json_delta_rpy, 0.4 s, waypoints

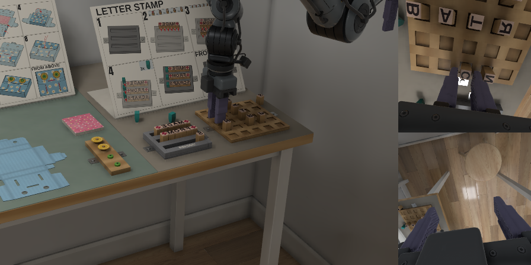R 617 -31 317, 0 0 -100, 0 -100 0, 94. L 312 263 35, 0 0 -100, -1 -100 0, 24. Base. Camera -544 -1035 794, 47 75 -46, 86 -50 5

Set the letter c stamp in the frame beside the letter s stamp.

{"right": {"position": {"x": 0.0, "y": 0.1, "z": 0.0}}, "left": {"position": {"x": 0.5, "y": 0.7, "z": 2.7}, "rotation": {"roll": 0.0, "pitch": -0.1, "yaw": 0.1}, "grip": 0.08}, "base": {"forward": -0.1, "left": 0.1, "turn_left": 0.0}}
